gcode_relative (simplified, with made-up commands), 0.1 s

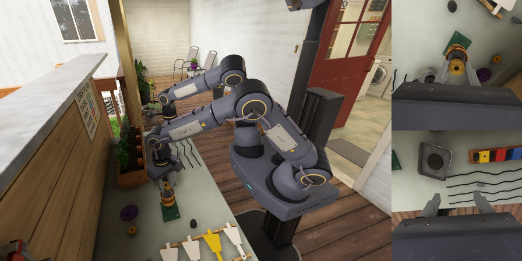R 452 -255 190, 0 0 -100, -1 -100 0, 71. L 535 14 150, 0 0 -100, 89 45 0, 32. Base. Camera 568 536 690, -26 -83 -50, -95 31 -3

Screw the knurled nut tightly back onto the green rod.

T2 G91 G1 X0.0 Y-1.0 Z-2.5 A0.0 B0.0 C0.0 S0.0
